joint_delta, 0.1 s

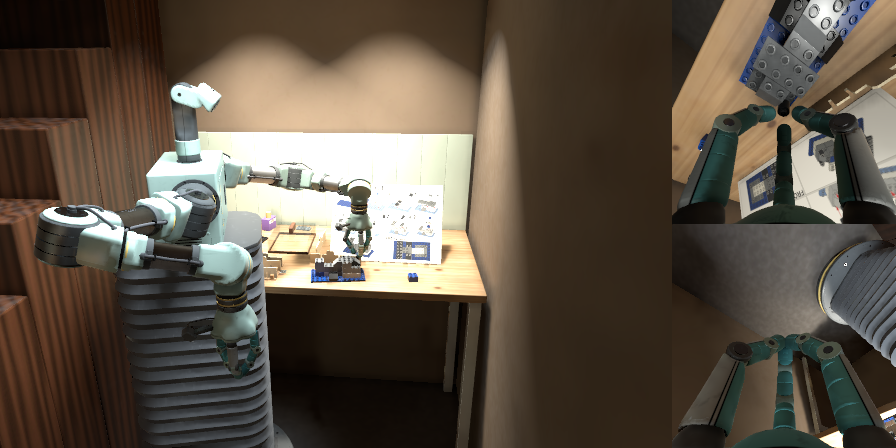R joints 67 124 -82 134 -114 86 84, 149 -518 170, 1 -1 -100, 14 99 0, 0, tips 0 -7 146, 7 5 146, -6 5 147. L joints 70 40 -75 88 -142 112 158, 541 249 82, 0 0 -100, -85 52 0, 18, tips 0 19 147, 16 -10 147, -11 -6 144. Torso joints 409. Base. Camera 226 -1427 810, 13 93 -34, 99 -14 -1

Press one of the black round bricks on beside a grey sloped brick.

Rt500504499i495499498m504497497 L512502499504503512497503t500500500i500500500m496497502 B500500500
